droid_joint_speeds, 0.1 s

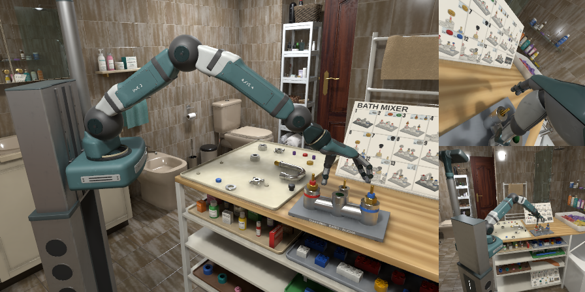R joints 14 49 78 7 1, 773 -163 981, 16 -3 -99, 96 -25 16, 96, tips 15 -12 123, 24 104 125, 6 106 125. Torso joints 671. Base. Camera 358 -923 1359, 6 95 -31, 100 -8 -4

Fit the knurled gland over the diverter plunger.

[-0.08, -0.12, 0.00, 0.16, -0.01, 0.21, 0.000, 0.086, 0.010, 0.000, -0.069, 0.009, 0.000, -0.062, 0.000, 0.000, 0.000, 0.000, 0.00]
